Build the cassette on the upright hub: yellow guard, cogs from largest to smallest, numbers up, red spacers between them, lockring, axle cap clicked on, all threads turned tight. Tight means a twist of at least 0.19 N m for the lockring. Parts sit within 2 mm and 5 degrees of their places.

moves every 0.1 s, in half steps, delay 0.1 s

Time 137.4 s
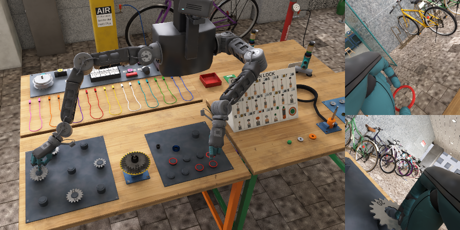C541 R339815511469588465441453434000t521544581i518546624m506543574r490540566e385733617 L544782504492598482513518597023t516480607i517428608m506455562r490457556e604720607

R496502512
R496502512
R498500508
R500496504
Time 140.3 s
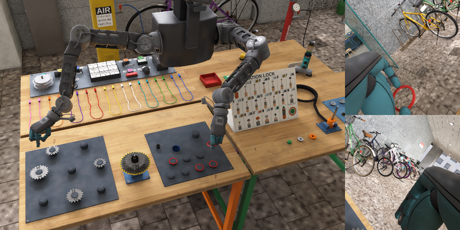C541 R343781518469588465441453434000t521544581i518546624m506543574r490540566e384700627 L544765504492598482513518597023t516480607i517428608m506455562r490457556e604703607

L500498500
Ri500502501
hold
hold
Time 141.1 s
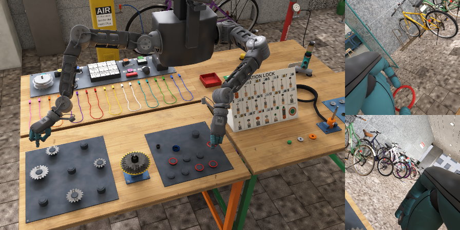C541 R343781519468589466442453433000t521544581i518548625m506543574r490540566e384700626 L544765504492598482513518597023t516480607i517428608m506455562r490457556e604703607

R495504504509498509500e498506504
R495504504511496508500
R493504505515496510500
R492506507518494514500e498506499
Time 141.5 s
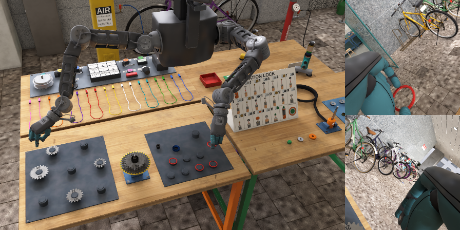C541 R342782520463589472447455428000t521544581i518548625m506543574r490540566e384700626 L544765504492598483513518597023t516480607i517428608m506455562r490457556e604703607

R492506507518494516500e497510501
R491508509519492515500e498508499
R490508511523492517500e499506502
R490506511525492518500e499506497
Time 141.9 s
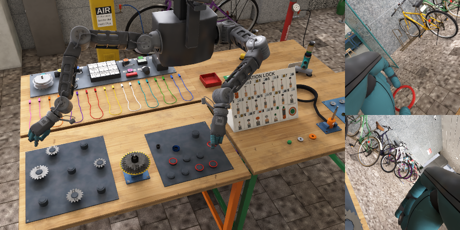C541 R340783522455587482455460420000t521544581i518548625m506543574r490540566e383702626 L544765504492598483513518597023t516480607i517428608m506455562r490457556e604703607

R490506511526490518500e499506497
R489508512529488518500e498508499
R488508514533488519500e498510499
R490508515534486520500e499508497
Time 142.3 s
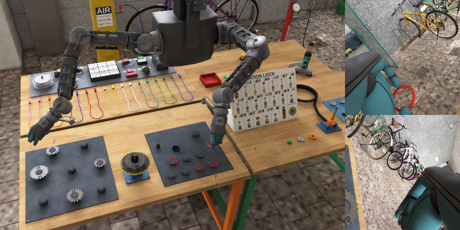C541 R337785525444583495466472410000t521544581i518548625m506543574r490540566e383704626 L544765504492598482513518597023t516480607i517428608m506455562r490457556e604703607

R493508514535484519500e499508497
R491508513535482519500e499508497
R491508513538482518500e499510497
R492508516540480519500e499510497
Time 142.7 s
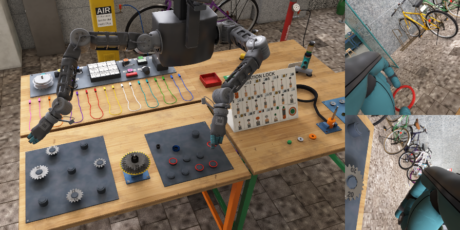C541 R334786528433574508479492402000t521544581i518548625m506543574r490540566e383705625 L544765504492598482513518597023t516480607i517428608m506455562r490457556e604703607

R494508515541478517500e499510497
R495508513543476516500e500510496
R496506512543474516500e499512497
R499506511543472513500
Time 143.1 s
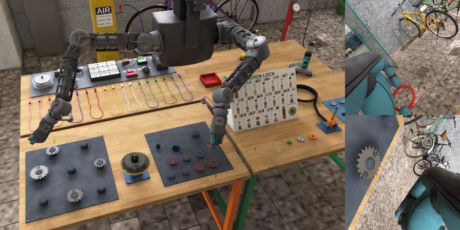C541 R333787532423561517494520402000t521544581i518548625m506543574r490540566e383708625 L544765504492598482513518597023t516480607i517428608m506455562r490457556e604703607

R500506509544470512500
R501506507544468512500
R502506505542466511500e499512497
R504506505541466508500
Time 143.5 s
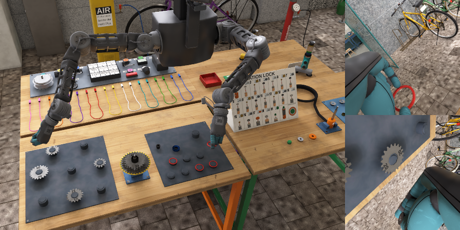C541 R332788533414548516512549414000t521544581i518548625m506543574r490540566e383709624 L544765504492598482513518597023t516480607i517428608m506455562r490457556e604703607

R506506501541464508500
R507506499539462507500
R508506497538462504500e499514497
R509506496537460503500
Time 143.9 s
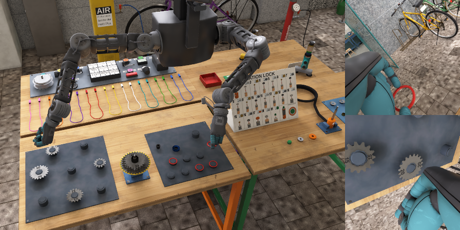C541 R334789533409541505528572437000t521544581i518548625m506543574r490540566e383711623 L544765504492598482513518597023t516480607i517428608m506455562r490457556e604703607

R511506492535458503500
R511506492533458502500
R514506491531460501500
R515506490529458502500
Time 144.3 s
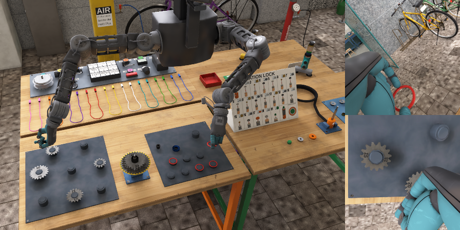C541 R336790531409540488542585467000t521544581i518548625m506543574r490540566e383712622 L544765504492598482513518597023t516480607i517428608m506455562r490457556e604703607

R517508489527458501500
R518508487523460499500
R518506487522460498500
R515504488520462497500
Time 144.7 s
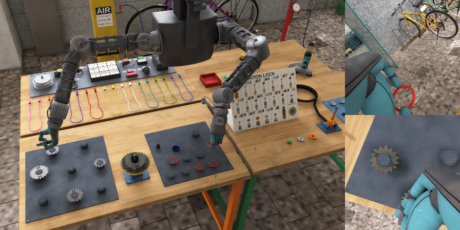C541 R340792528415544470547588496000t521544581i518548625m506543574r490540566e384713620 L544765504492598482513518597023t516480607i517428608m506455562r490457556e604703607

R515504488517464498500
R518506487514466499500
R518506487514466499500
R517504489513468498500
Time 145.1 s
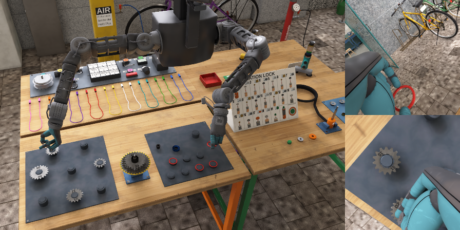C541 R344793525426550455546587519000t521544581i518548625m506543574r490540566e384714619 L544765504492598482513518597023t516480607i517428608m506455562r490457556e604703607

R516502491511472497500
R514502491508476497500
R514504491507478499500
R514502491505480498500
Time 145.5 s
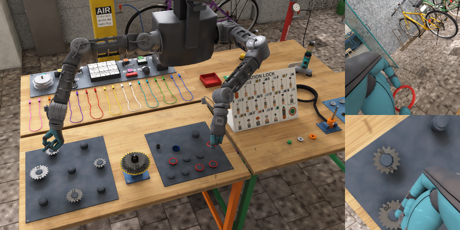C541 R347794522437555445543584534000t521544581i518548625m506543574r490540566e384715619 L544765504492598482513518597023t516480607i517428608m506455562r490457556e604703607

R511502492505484498500
R507500495503486499500
R506500497503490499500
R503500499503494499500
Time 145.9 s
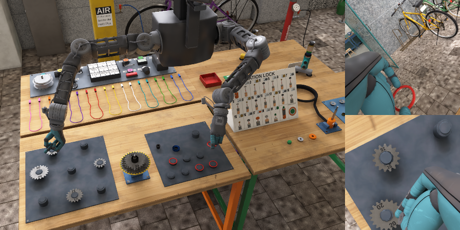C541 R350794521444557440539582541000t521544581i518548625m506543574r490540566e384715618 L544765504492598482513518597023t516480607i517428608m506455562r490457556e604703607

hold
hold
hold
Rt500500506i499508502m500500503
Rt499493527i499525505m499500518
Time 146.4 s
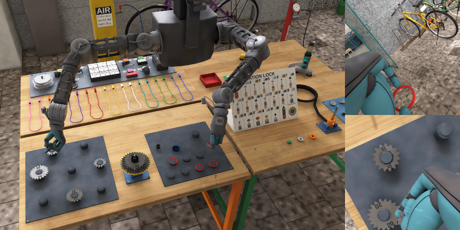C541 R350794521445558439538582543000t521544582i517549625m506543575r490540566e384715618 L544765504492598482513518597023t516480607i517428608m506455562r490457556e604703607

Rt495470542i500542503m498519540
Rt495452534i503544499m500550544
Rt496453514i505534496m501559529
Rt499474500i506518496m502541508 Lt499494498
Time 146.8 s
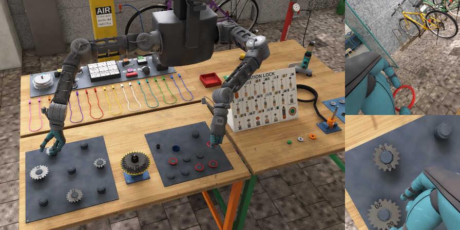C541 R350794521445558439538582543078t515500626i520597627m505588626r490540566e384716618 L544765504492598482513518597023t516480607i517428608m506455562r490457556e604703607

Rt500489498m501518500
Rt500495499i502503499
hold
hold
hold
